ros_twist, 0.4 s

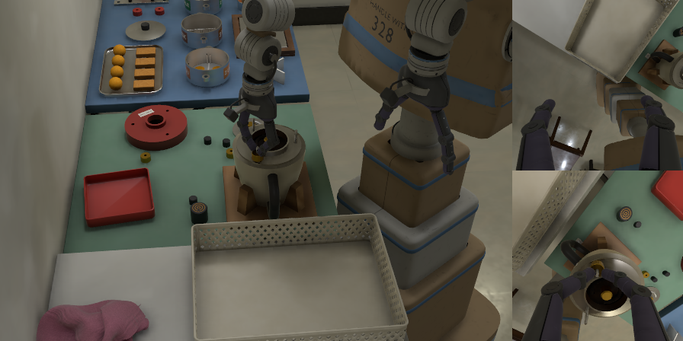R 384 -119 186, 0 0 -100, 10 -99 0, 9, tips 0 -12 145, 0 13 145. L 332 223 381, 0 0 -100, 0 -100 0, 126, tips 0 75 146, 0 -74 147. Base. Camera 1102 774 1103, -47 -59 -65, -78 63 0

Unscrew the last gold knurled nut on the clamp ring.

right_twist: {linear: {x: 0.001, y: 0.000, z: 0.008}, angular: {x: 0.01, y: -0.01, z: 0.07}}
right_gripper: {position: 0.005}
right_thumb: {thumb_x: 0.000, thumb_y: -0.037, thumb_z: 0.010}
right_index: {index_x: 0.000, index_y: 0.045, index_z: 0.015}
left_twist: {linear: {x: 0.000, y: -0.001, z: 0.000}, angular: {x: 0.00, y: 0.00, z: 0.00}}
left_gripper: {position: 0.126}
left_thumb: {thumb_x: 0.000, thumb_y: 0.000, thumb_z: 0.000}
left_index: {index_x: 0.000, index_y: 0.000, index_z: 0.000}
cmd_vel: {linear: {x: 0.000, y: 0.000}, angular: {z: 0.000}}
